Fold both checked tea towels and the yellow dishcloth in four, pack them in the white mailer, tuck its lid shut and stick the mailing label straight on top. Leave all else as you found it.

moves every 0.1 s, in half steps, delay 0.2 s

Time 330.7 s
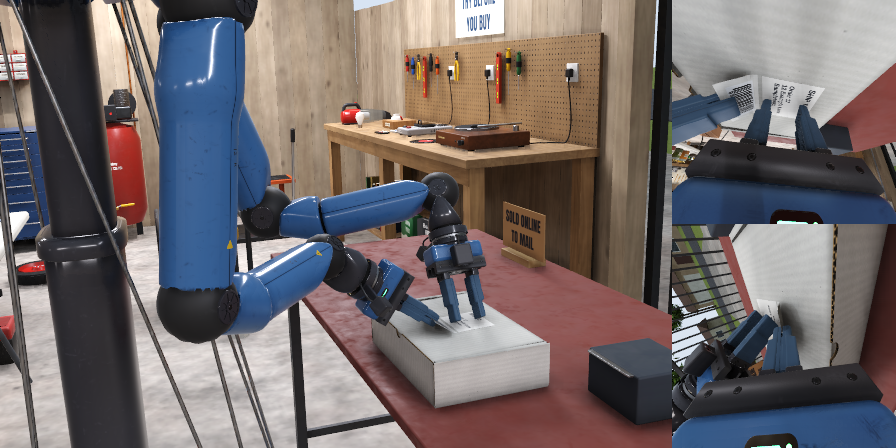C513 R539612537578558524445582482000e458571452 L554614539515588455595499530036e465569570

R500500500500500500500
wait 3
R502500499500500500514
R502500499500500500508
hold
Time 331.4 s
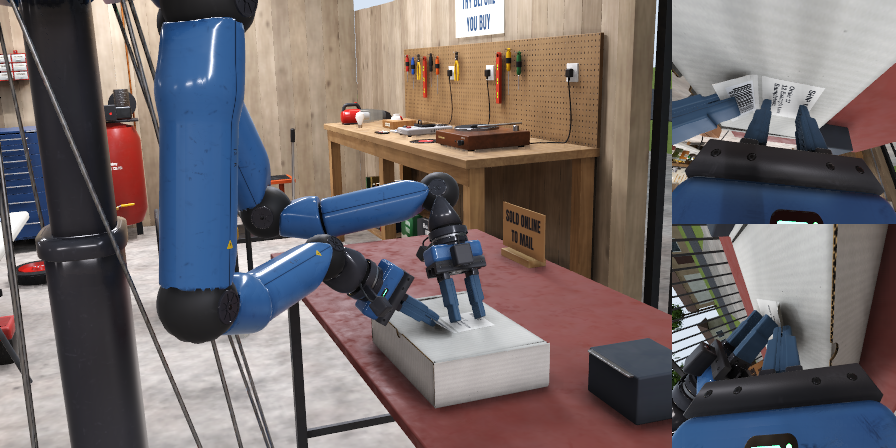C513 R539612537578557524445582482000e458571451 L554614539515588455595499530036e465569570

hold
R500500500
hold
R499498498
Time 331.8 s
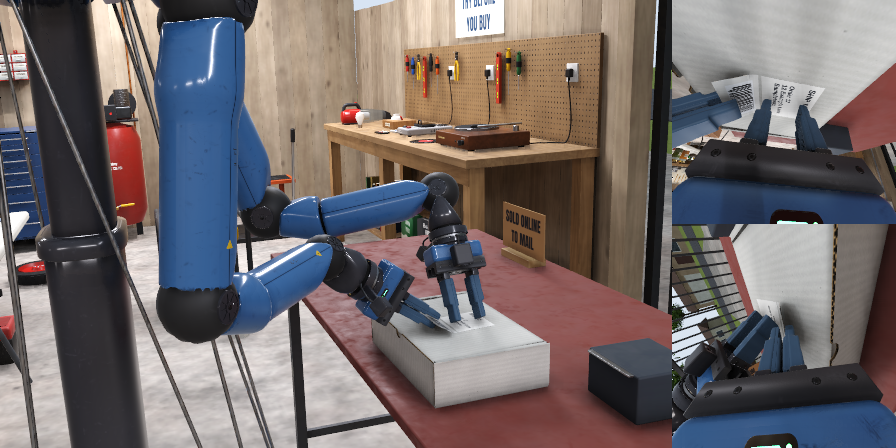C513 R539612537578558524445582482007e458571451 L554614539515588455595499530036e465569570

R486490493500500503500
R477480488
R482470476499500506500
R494462461498500507500
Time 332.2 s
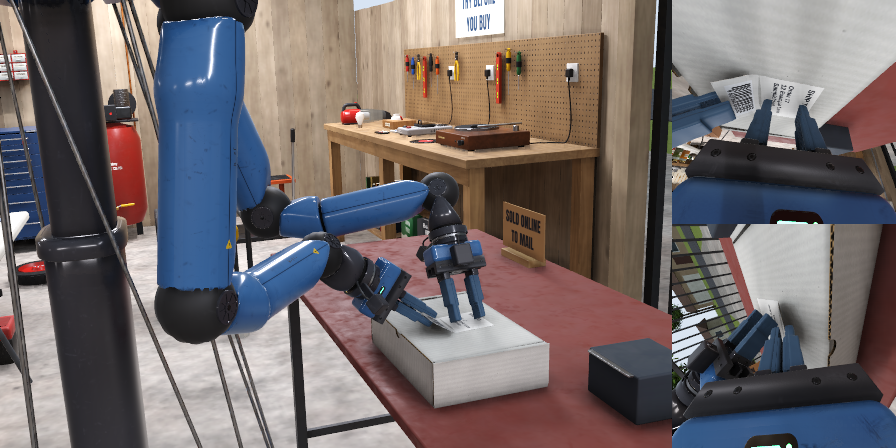C513 R537611536577558524444581482006e458571450 L553614539515588454595500530035e465569570

R510458447496500508500
R523456437498500510500
R529460426497500513500
R534466419496500514500
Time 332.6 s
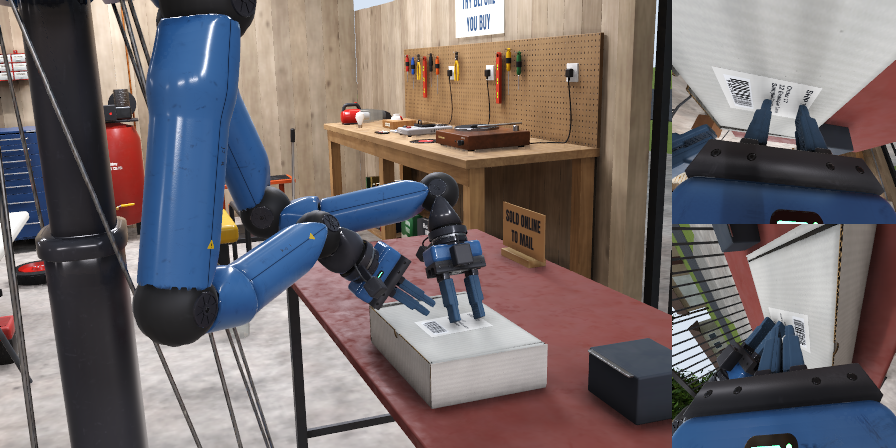C513 R537601525573564524439577481007e450569444 L553614539515588454595500530035e465569570

R536470418495502512500
R536472415493502514500
R538474414494500515500
R535476424495500512500 L500504500500500500497
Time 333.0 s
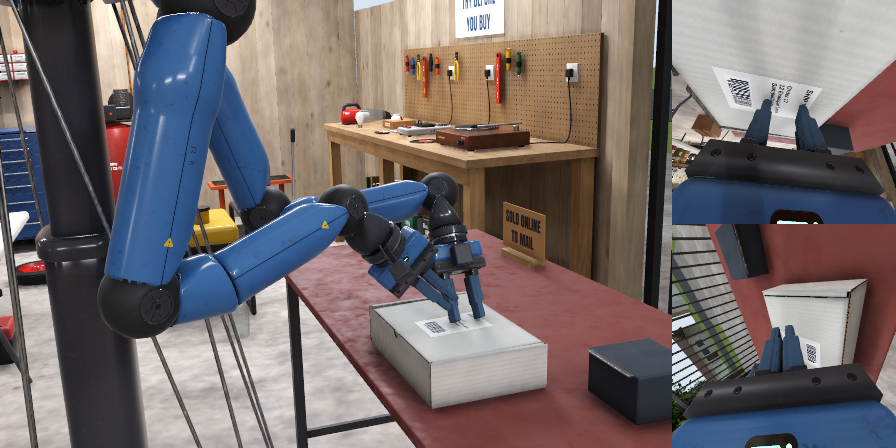C513 R543595509567571521432570479007e442568448 L553614539515588454595500530035e465569570

R521486456496500508500 L490488498
R507498486 L482474494500500503494
L470474489
L457486486500500500495
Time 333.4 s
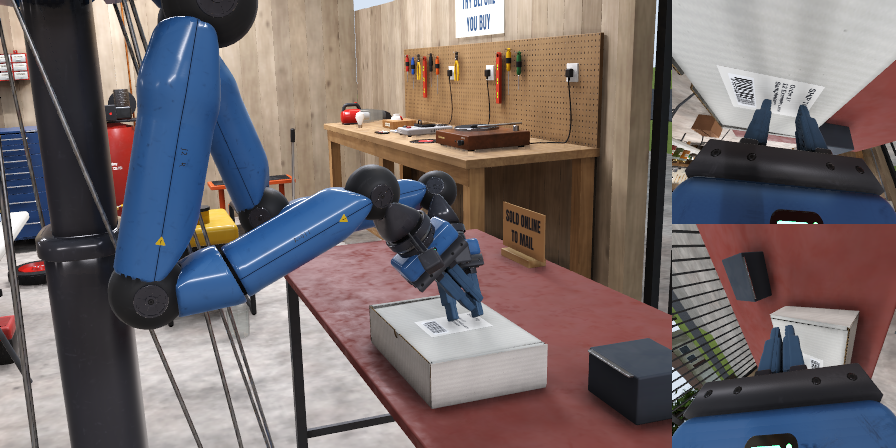C513 R549591496561577520427564477007e441569459 L552611538515588455595500531034e464569570

L453498487
R500498500 L460506489
L475514492
L488520495
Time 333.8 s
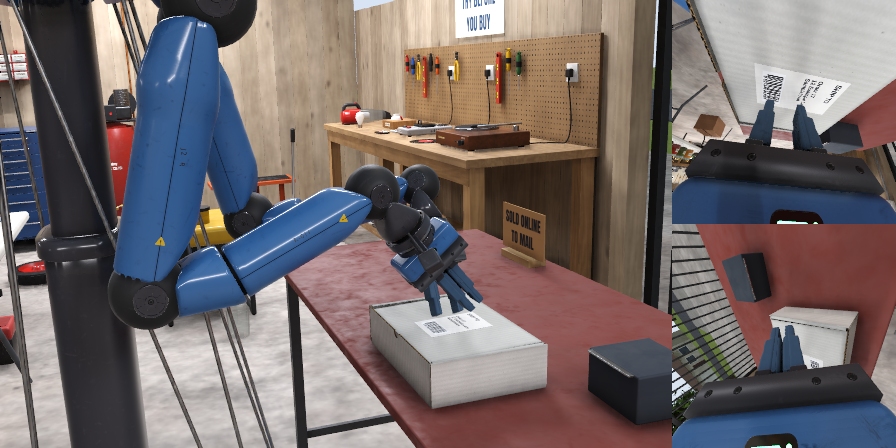C513 R548591496561577520427564477007e441569459 L543610536515588455595500531029e457571570

L495524497
L497520500
L498510501
hold
